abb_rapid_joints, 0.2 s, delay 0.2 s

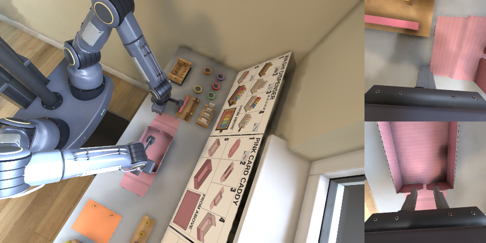R joints -8 42 12 98 -36 53 -48, 472 -90 817, 1 -1 -100, 100 1 1, 36. L joints -19 37 -20 113 -20 35 21, 421 203 773, 0 6 -100, 2 -100 -6, 0. Torso joints 430. Base. Camera 604 -172 1684, -7 37 -93, 91 41 9
T_ROB_R: MoveAbsJ [-8.2,42.1,12.2,97.6,-35.6,52.9,-48.2], vmax, fine, tool0;
T_ROB_R: g_MoveTo 36.1;
T_ROB_L: MoveAbsJ [-18.9,37.3,-20.3,112.6,-20.5,34.7,20.7], vmax, fine, tool0;
T_ROB_L: g_MoveTo 0.0;
Set_torso [429.5];
Set_base [0.0,0.0,0.0];

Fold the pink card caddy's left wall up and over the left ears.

T_ROB_R: MoveAbsJ [-7.9,43.3,12.0,97.6,-35.8,52.0,-48.3], vmax, fine, tool0;
T_ROB_R: g_MoveTo 38.4;
T_ROB_L: MoveAbsJ [-15.6,33.3,-16.5,112.1,-17.1,37.6,16.0], vmax, fine, tool0;
Set_torso [428.6];
Set_base [0.1,-0.1,0.0];
